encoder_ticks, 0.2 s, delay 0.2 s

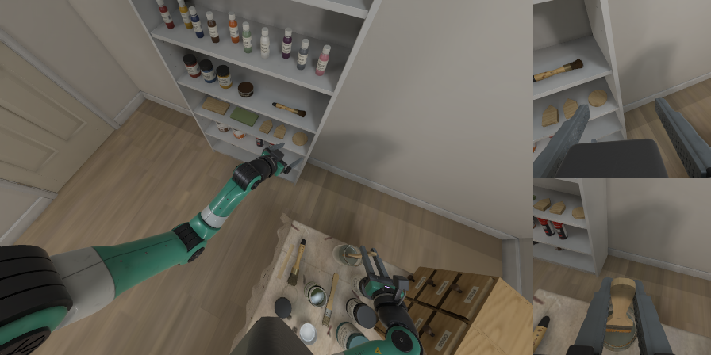R joints 20 9 98 -141 73 -50, 460 -210 225, 66 40 -63, 51 -86 0, 23. L joints 0 13 99 0 -54 0, 535 200 271, 84 0 -54, 0 -100 0, 80. Torso joints 480. Base. Camera 240 39 851, 26 25 -93, 69 -72 0
2271,2155,3159,438,2883,1476,23,2048,2192,3171,2048,1432,2048,80,480,0,0,2048

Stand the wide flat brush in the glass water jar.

2233,2182,3031,391,2816,1459,20,2048,2192,3171,2048,1433,2048,80,480,0,0,2048
